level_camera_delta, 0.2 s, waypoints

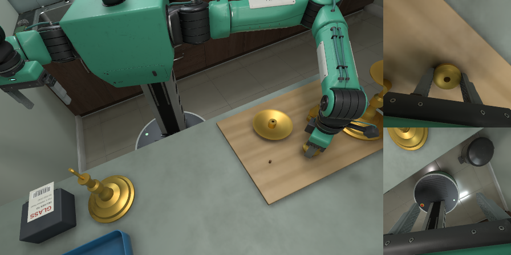R -477 375 409, 0 100 0, -100 0 -3, 110. L 310 616 332, -1 100 0, -62 -1 -78, 50. Camera 642, -11 80 59, 99 13 0

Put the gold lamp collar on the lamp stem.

R500500500 L500474499500500500490
